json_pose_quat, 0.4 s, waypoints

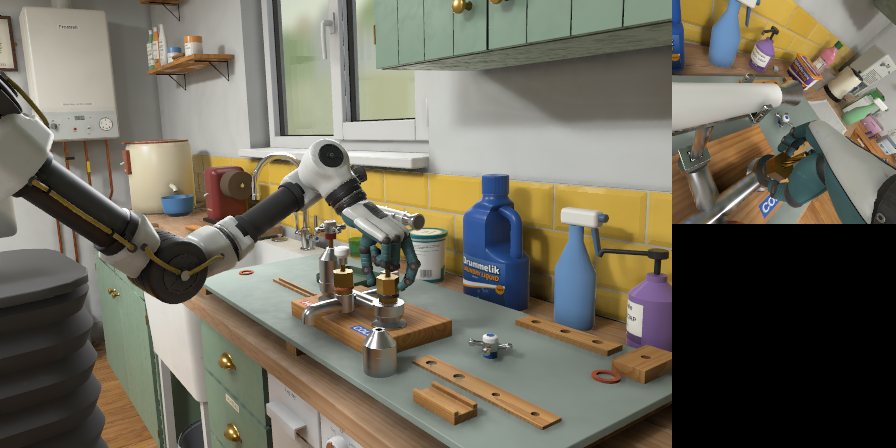R 580 -259 148, 0 0 -100, 41 -91 0, 42, tips 15 18 124, 24 75 125, 6 76 125, -10 40 65, -22 40 58. Base. Camera -68 -944 416, 61 77 -18, 78 -63 -4
{"arm": {"position": [0.580, -0.259, 0.148], "rotation": [0.002, -0.978, -0.209, -0.001], "gripper": 0.042, "thumb": [0.015, 0.018, 0.124], "index": [0.024, 0.075, 0.125], "middle": [0.006, 0.076, 0.125], "ring": [-0.010, 0.040, 0.065], "little": [-0.022, 0.040, 0.058]}, "base": [0.000, 0.000, 0.000]}

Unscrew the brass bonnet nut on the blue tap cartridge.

{"arm": {"position": [0.580, -0.259, 0.149], "rotation": [0.000, -0.986, 0.169, 0.002], "gripper": 0.043, "little": [-0.021, 0.039, 0.060]}}
